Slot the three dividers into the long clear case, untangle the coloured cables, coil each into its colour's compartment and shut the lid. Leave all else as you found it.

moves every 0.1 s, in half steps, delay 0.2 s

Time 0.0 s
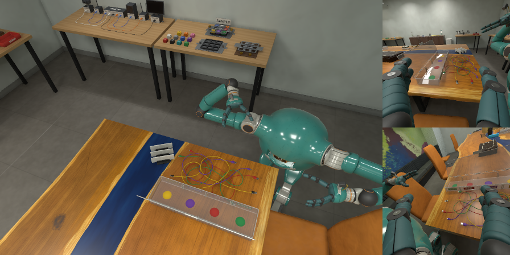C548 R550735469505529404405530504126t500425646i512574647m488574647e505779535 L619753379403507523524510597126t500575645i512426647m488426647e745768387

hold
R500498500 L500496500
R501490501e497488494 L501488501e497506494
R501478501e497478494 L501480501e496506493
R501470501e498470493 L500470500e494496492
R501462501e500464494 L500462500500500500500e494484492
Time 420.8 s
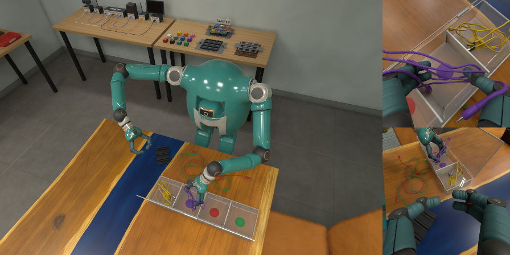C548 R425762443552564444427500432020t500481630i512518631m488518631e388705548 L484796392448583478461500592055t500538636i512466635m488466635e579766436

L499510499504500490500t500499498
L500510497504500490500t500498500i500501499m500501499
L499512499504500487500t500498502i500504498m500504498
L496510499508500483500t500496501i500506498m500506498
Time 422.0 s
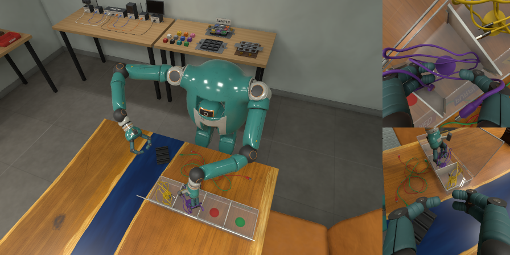C548 R425762443552564444427500432020t500481630i512518631m488518631e388705548 L484804391486599494461500592041t500531630i512473630m488473630e556752429

L500506500505498486500
L500502500503500494500t500499500i500502500m500502500
Lt500499500
L499500499500500500500
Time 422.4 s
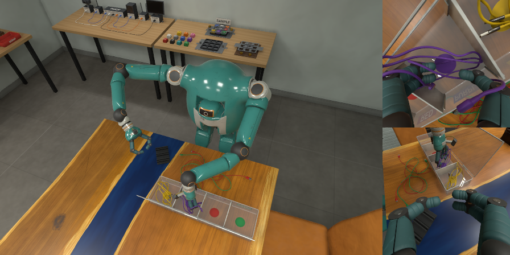C548 R425762443552564444427500432020t500481630i512518631m488518631e388705548 L484805391500600500460500592038t500531629i512475631m488475631e548747429

Lt500499500i500501500m500501500
Lt500499500i500501500m500501500
hold
Lt500499500i500501500m500501500
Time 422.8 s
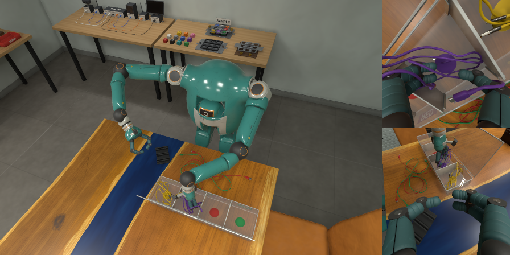C548 R425762443552564444427500432020t500481630i512518631m488518631e388705548 L484805391500600500461500592036t500530630i512476631m488476631e548747429

Lt500504501i500491501m500490501
Lt500505501
Li500492501m500492501
hold
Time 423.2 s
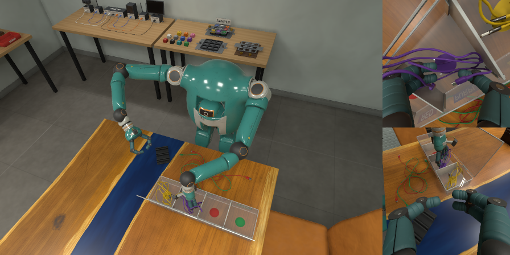C548 R425762443552564444427500432020t500481630i512518631m488518631e388705548 L484805391500600500461500592041t500531630i512473631m488473631e548747429

hold
hold
hold
hold
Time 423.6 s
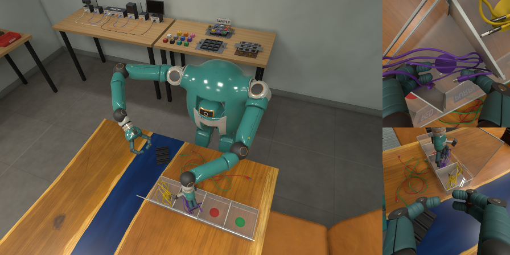C548 R425762443552564444427500432020t500481630i512518631m488518631e388705548 L484805391500600500461500592049t500534630i512468632m488468632e548747429

L496500513
L489498526
L490500521
L497500509
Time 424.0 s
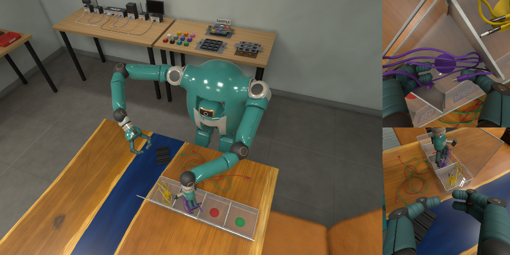C548 R425762443552564444427500432020t500481630i512518631m488518631e388705548 L483805393500600500461500592049t500534631i512468632m488468632e548748430

hold
hold
L500500500
hold
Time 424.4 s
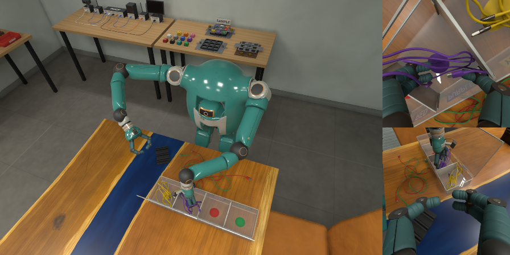C548 R425762443552564444427500432020t500481630i512518631m488518631e388705548 L482805395500600500461500592049t500534631i512467632m488468632e548748430

hold
hold
hold
hold
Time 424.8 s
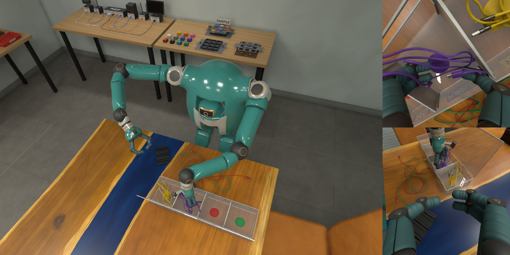C548 R425762443552564444427500432020t500481630i512518631m488518631e388705548 L482805395500600500461500592049t500534631i512467632m488468632e548748430

hold
Lt500500501i500499501m500499501
L499494501506500503500t500504507i500491512m500490512
L499488504514500505500t500514514i500482514m500482514
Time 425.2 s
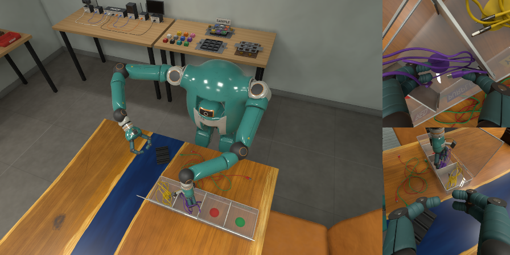C548 R425762443552564444427500432020t500481630i512518631m488518631e388705548 L482805395500600500461500592049t500534631i512467632m488467632e548748430

L497488506516500507500t500523513i500478511m500478511
L496490507514500505500t500522507i500483504m500483504
L494490509513500507500t500516502i500490501m500490501
L494490509513500507500i500495500
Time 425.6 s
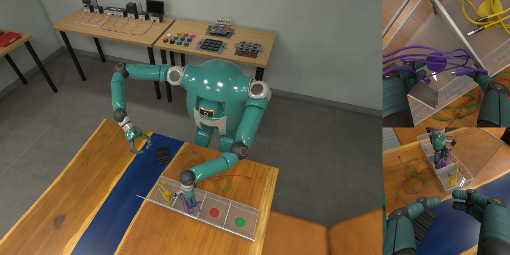C548 R425762443552564444427500432020t500481630i512518631m488518631e388705548 L482803396496599509461490591088t500552645i512447646m488447646e548746429

L495490511514500505500
L493490513514500505500t500507498
L493490510511500505500t500508498
L493492510511500505500t500509498
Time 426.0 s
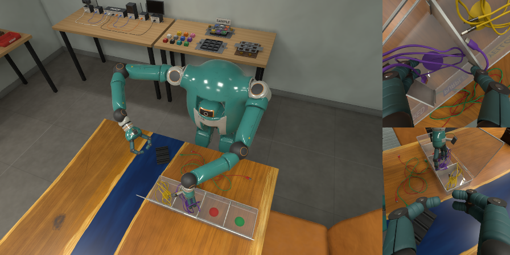C548 R425762443552564444427500432020t500481630i512518631m488518631e388705548 L481801398492598519461479590100t500558647i512440646m488440646e547745429

L493492510513500507500t500508498
L497494509514500505500t500501499
L497494506513500504500t500497500
L496496507510500504500t500496501
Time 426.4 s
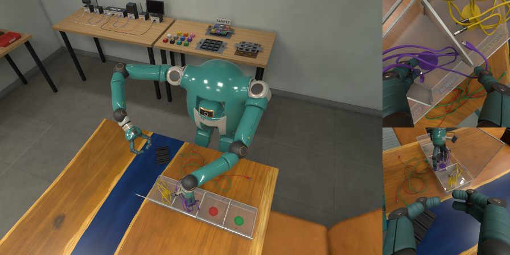C548 R425762443552564444427500432020t500481630i512518631m488518631e388705548 L480799400488595528462469587108t500566644i512440646m488440646e546744429

L494498509507500504500
L496500510
L497502509
L497502509
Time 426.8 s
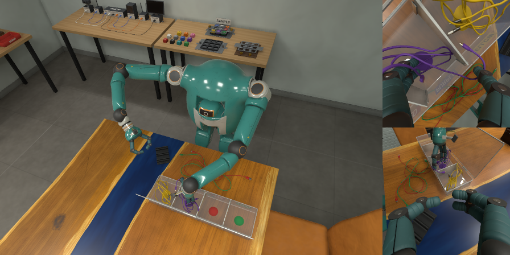C548 R425762443552564444427500432020t500481630i512518631m488518631e388705548 L479798402485593535463462585105t500562645i512440646m488440646e546744429

L496502510
L496504510
L494506509
L494504509
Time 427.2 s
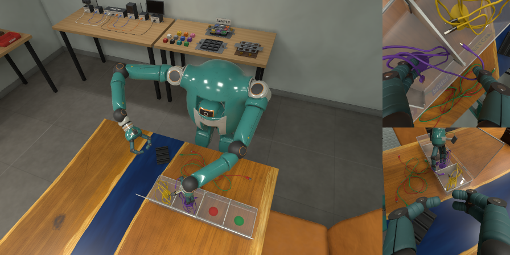C548 R425762443552564444427500432020t500481630i512518631m488518631e388705548 L478799404485593535463462585104t500562645i512440646m488440646e546745430

L496506507
L499508504
hold
hold
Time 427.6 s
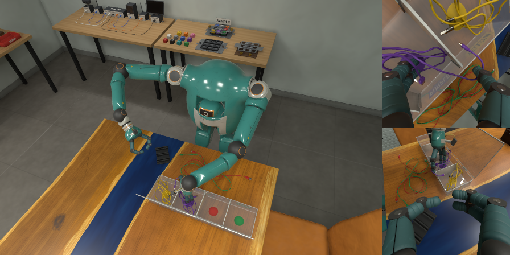C548 R425762443552564444427500432020t500481630i512518631m488518631e388705548 L477800406485593535463462585104t500562645i512440646m488440646e546746430

hold
hold
hold
L504496490499500499500
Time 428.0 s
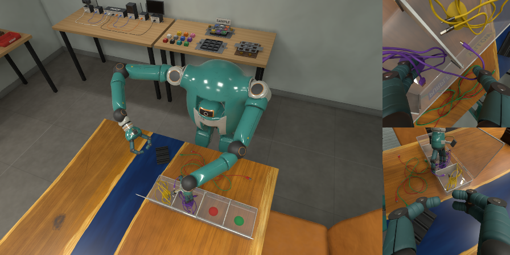C548 R425762443552564444427500432020t500481630i512518631m488518631e388705548 L477800406485593535463462585104t500562645i512440646m488440646e546746430

L508490483
L510488479496500499500
L510488481494500497500
L508482483489500495500
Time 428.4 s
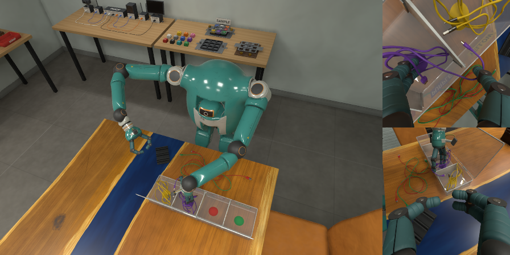C548 R425762443552564444427500432020t500481630i512518631m488518631e388705548 L478799404486593534463463585104t500562645i512440646m488440646e546744429

L508474483482500493500
L507462487479500490500
L504452493474500489500e506496494
L503444503474500489500e507492493
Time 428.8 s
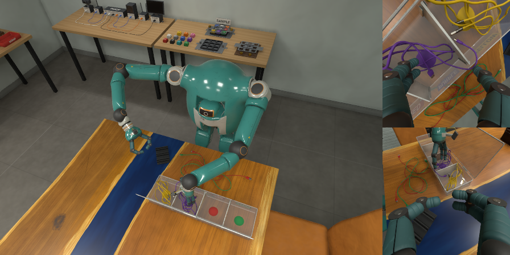C548 R425762443552564444427500432020t500481630i512518631m488518631e388705548 L480794399490597523462474589104t500562645i512440646m488440646e548743427

L506444508476500488500e512478484
L507452510480500492500e514468480
L504468510487500493500e512472484
L503482506e504482490
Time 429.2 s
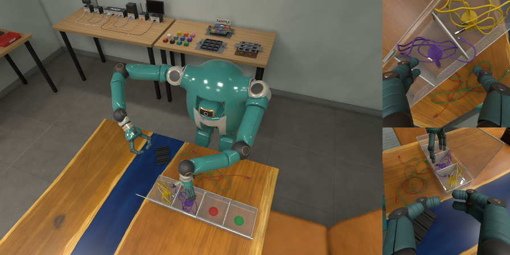C548 R425762443552564444427500432020t500481630i512518631m488518631e388705548 L481782399498600504461495592104t500562645i512440646m488440646e551739424

L501496501499500499500
L500498500
hold
hold
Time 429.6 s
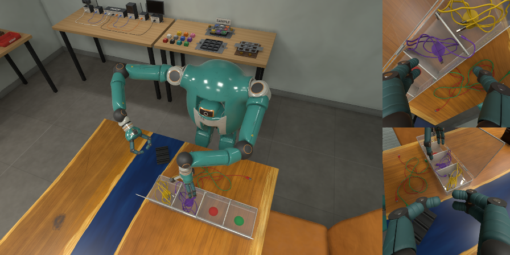C548 R425762443552564444427500432020t500481630i512518631m488518631e388705548 L482779400500600500460500592104t500562645i512440646m488440646e551737423

Lt500502501i500498501m500497501
Lt500507501i500493501m500493501
Lt500510500i500489500m500489500
Lt500510500i500489500m500490500
hold
Lt500503500
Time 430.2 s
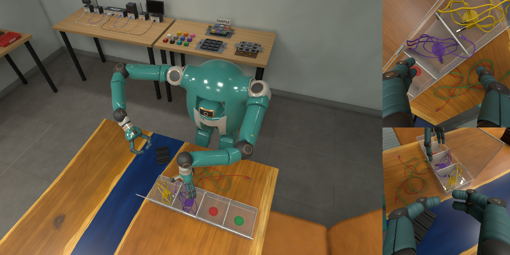C548 R425762443552564444427500432020t500481630i512518631m488518631e388705548 L482779400500600500460500592126t500572646i512429647m488429647e551737423

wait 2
L500500500500498500500t500496500i500505500m500504500
L499502501500494500500t500488500i500512500m500512500e501492496
L499502501500492500500e503490494
L500502500500490500500t500491499i500510499m500510499e503490494
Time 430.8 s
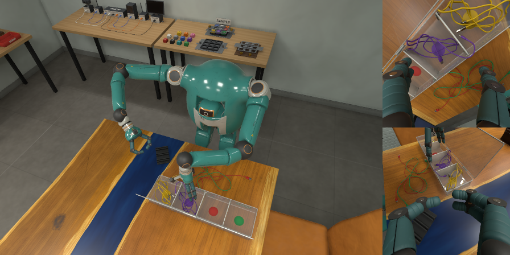C548 R425762443552564444427500432020t500481630i512518631m488518631e388705548 L482779400500600500459500591126t500572646i512429647m488429647e551736423

L499504501500484500500t500493499i500510499m500510499e506490494
L499504501500480500500t500494500i500511500m500511500e504488493
L497504503500478500500t500494500i500511500m500512500
L499506501500478500500t500494500i500512500m500512500
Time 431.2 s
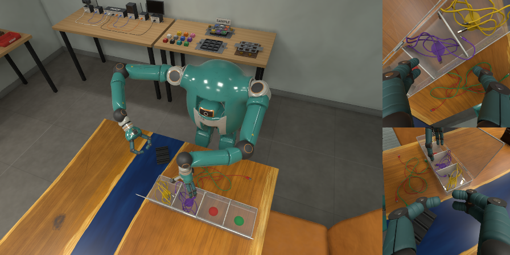C548 R425762443552564444427500432020t500481630i512518631m488518631e388705548 L482780401500600500450500587098t500559646i512444647m488444647e552734422

L499506504500478500500t500493500i500511500m500512500
L500506503500478500500t500492500i500512500m500512500
L499506501500478500500t500491500i500512500m500512500
L497506503501478501500t500491500i500512500m500512500
